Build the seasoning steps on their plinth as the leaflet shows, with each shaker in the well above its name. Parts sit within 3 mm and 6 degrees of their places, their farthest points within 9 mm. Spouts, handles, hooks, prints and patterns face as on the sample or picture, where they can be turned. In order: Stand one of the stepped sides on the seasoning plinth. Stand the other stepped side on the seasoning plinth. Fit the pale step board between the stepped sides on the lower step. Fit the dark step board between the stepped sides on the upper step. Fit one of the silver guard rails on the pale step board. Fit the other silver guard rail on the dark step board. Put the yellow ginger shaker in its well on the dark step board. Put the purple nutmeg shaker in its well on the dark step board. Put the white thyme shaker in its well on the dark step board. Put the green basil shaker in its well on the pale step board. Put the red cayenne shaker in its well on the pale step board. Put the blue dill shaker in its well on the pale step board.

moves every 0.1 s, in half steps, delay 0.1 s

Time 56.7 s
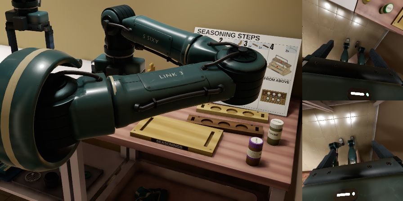C527 R482599433500600500596500472110e537555385 L413584487500600500596500472110e342538465

hold
B504501501
B516504503
B531507507
B545511510
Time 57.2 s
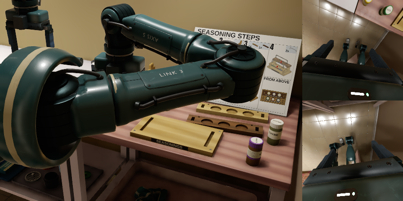C527 R482599437500600500596500472110e537555388 L413584490500600501596501472110e342538467

B554513512
B558514513
B556513512
B549512511
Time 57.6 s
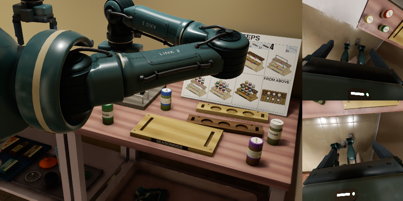C527 R480599464500600500597500476110e538555414 L409584515500600500597500476110e339538486

B538509508
B523506506
B510503503
B510502503
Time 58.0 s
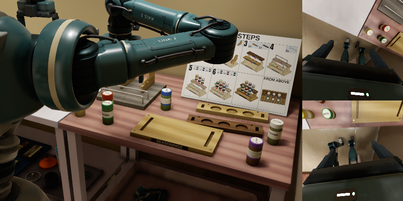C527 R478599480500600499598500478110e537555434 L407585530500600500598500478110e337538502

B523504505
B540507509
B552509511
B558510513
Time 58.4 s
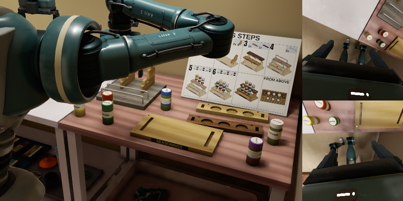C527 R478599492500600500598500480110e537555445 L405584540500600500598500480110e336538510

B558510513
B554509512
B543508509
B529505506
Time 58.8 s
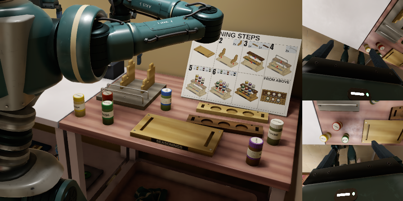C527 R475599519500600499599500483110e536555474 L401585564500600500599500483110e333538531

B513502503
hold
hold
hold
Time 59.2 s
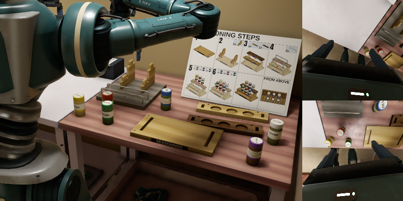C527 R475599525500600499599500484110e536555484 L400584569500600500599500484110e332538539

hold
hold
hold
R505504513500504500460
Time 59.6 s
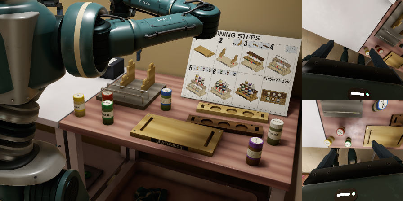C527 R475599524500600500599500484110e536555483 L400584569500600500599500484110e332538538

R513510530500508500460
R524520554500512500460
R532526575500512500460
R537530590500512500460
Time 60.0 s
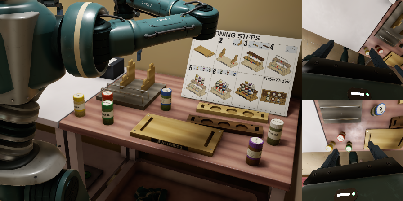C527 R478602532500600499597500478087e535556485 L400584569500600500599500484110e332538538

R538532598501512498460
R539534600501510498460
R542536599500510500465
R542536599502510501500e469508545
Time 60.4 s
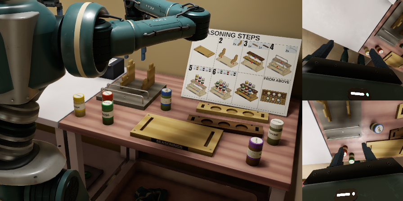C527 R486609553500600499595500470051e531559492 L400584569500600500599500484110e332538538

R540536598503510499500e461506548
R538536598501508498500
R536538592501508498500
R531536575503508499500
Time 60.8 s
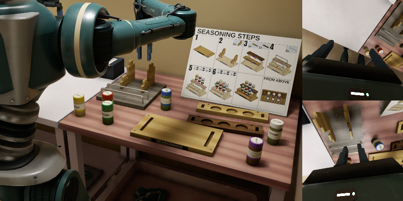C527 R495616573500600498593500464029e523561503 L400584569500600500599500484110e332538538

R522530554503508499500
R512518532
R502508514
hold
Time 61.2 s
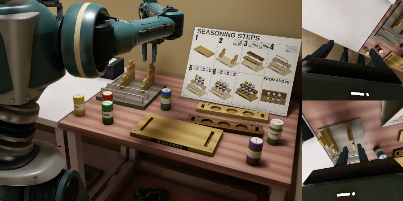C527 R499622583500600499591500460029e514564510 L400584569500600500599500484110e332538538

hold
hold
R500512500
R498526499
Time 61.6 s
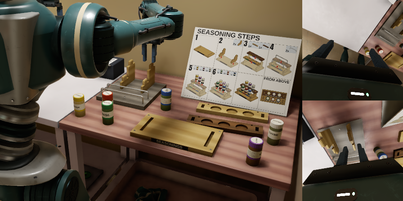C527 R498622583500600499591500460029e514564510 L400584569500600500599500484110e332538538

R496544500502502501500
R496552500
R498552499
R498546499
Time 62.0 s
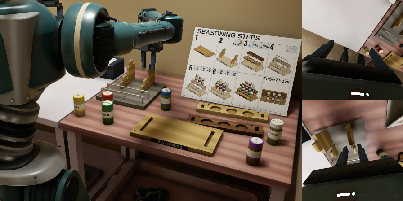C527 R498631583500600500591500459029e514568510 L400584569500600500599500484110e332538538

R497542501
R500540500
R500538500
R500534500
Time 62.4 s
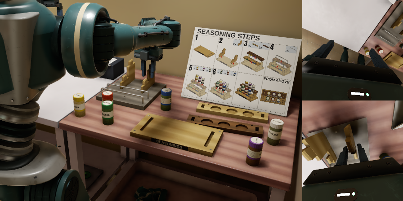C527 R498640583500600500591500459029e512572510 L400584569500600500599500484110e332538538

R500522500
R500510500
hold
R500500500
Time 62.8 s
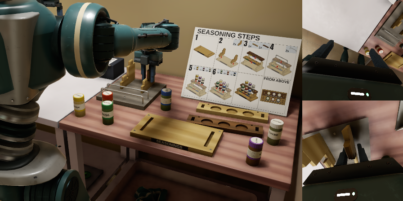C527 R497644583500600500591500459029e512574511 L400584569500600500599500484110e332538538

R500500500500500500471
hold
hold
hold
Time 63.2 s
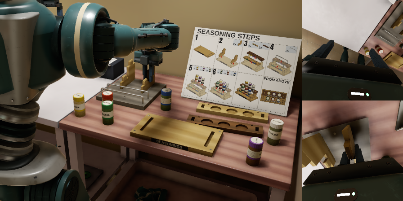C527 R497644583500600500591500459010e512574511 L400584569500600500599500484110e332538538

hold
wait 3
R500484500
R503468499
R505450493
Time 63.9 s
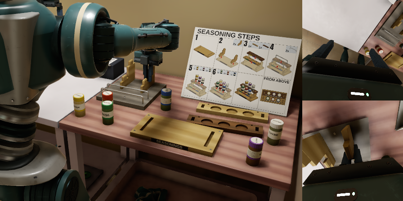C527 R497643583500600500591500459009e512574511 L400584569500600500599500484110e332538538

R511442481
R525432458499498502500
R535430435
R545438417
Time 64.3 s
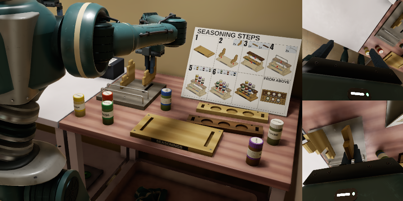C527 R500631579500600500591500459009e518569506 L400584569500600500599500484110e332538538

R549452408
R553470403
R555480400
R556492398
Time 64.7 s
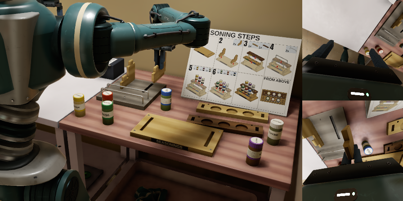C527 R510621560499600501591501460009e533564489 L400584569500600500599500484110e332538538

R555500395
R554508397
R556512398
R556516398
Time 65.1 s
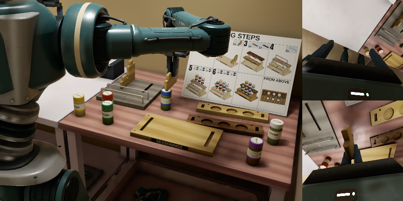C527 R521620539499600501591501460009e542563467 L400584569500600500599500484110e332538538

R554520397
R553522399
R553524399
R555528400
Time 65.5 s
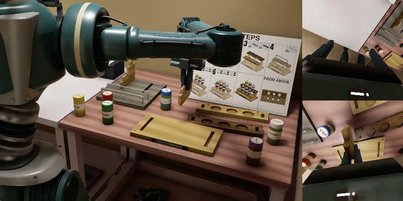C527 R532624517499600500591501460009e544561444 L400584569500600500599500484110e332538538

R553530399498500499500
R552532403e477488413
R550532406e474492421
R543530423
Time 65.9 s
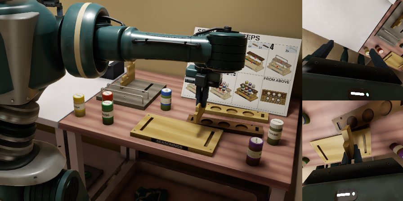C527 R543630496499600500592501460009e540558424 L400584569500600500599500484110e332538538

R532528442
R517520466
R506510487
R501504498
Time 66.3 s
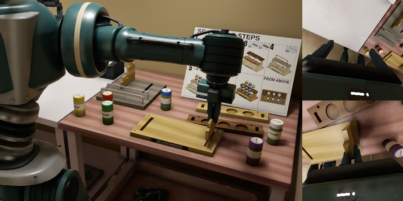C527 R550636484499600500591501460009e536556415 L400584569500600500599500484110e332538538

R500506500
hold
hold
hold
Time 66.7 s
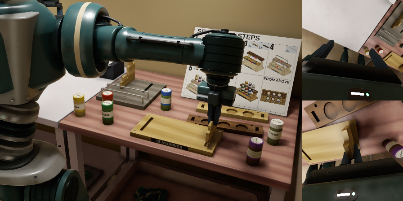C527 R550637484499600500591501460009e536556415 L400584569500600500599500484110e332538538

R495508502501500498500
R491516505
R492522503503500499500
R497524501
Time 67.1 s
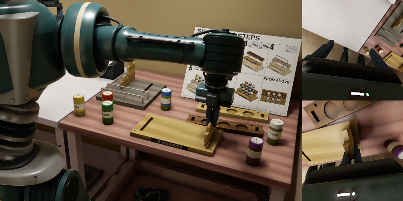C527 R549639484500600500591500459009e536556416 L400584569500600500599500484110e332538538

R498526499
R499526497
R499534497
R500540496
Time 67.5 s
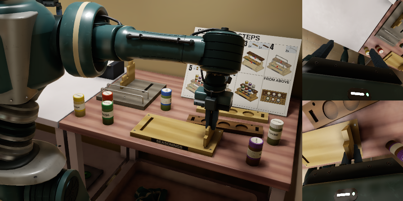C527 R548642484501600502591500459009e537556417 L400584569500600500599500484110e332538538

R498538495
hold
hold
hold
R500534496
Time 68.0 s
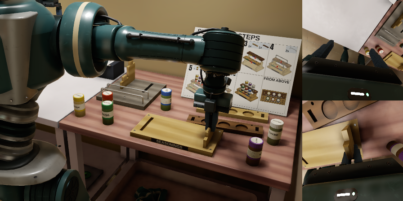C527 R548643484501600502591500459009e537556417 L399585569500600500599500484110e332538538

R498538495
R498540495
R498542495
hold
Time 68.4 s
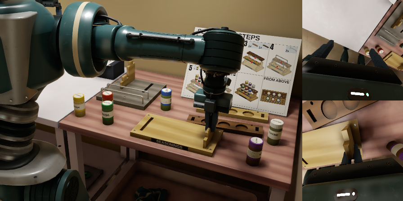C527 R548644484501600501591499459009e537556417 L399584569500600500599500484110e332538538

hold
R499522497
R500508500502500501515e498506495
R502502501
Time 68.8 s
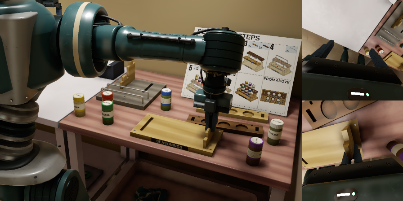C527 R548644484501600500591500459010e537556418 L400585569500600500599500484110e332538538

R503492503502500501500
R500478500
R500466500
R502450501
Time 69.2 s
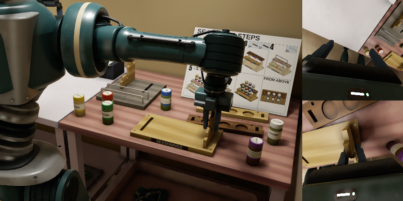C527 R549642484500600500591500459024e537557417 L400584569500600500599500484110e332538538

R499436502
R496432509
R487434519499500502505
R472438540e511512520
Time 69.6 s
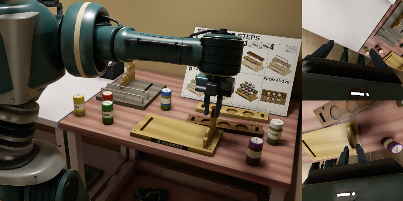C527 R548629485500600501591500459024e535556413 L400584569500600500599500484110e332538538

R456444561
R446456579499500502500
R441468585
R438478591
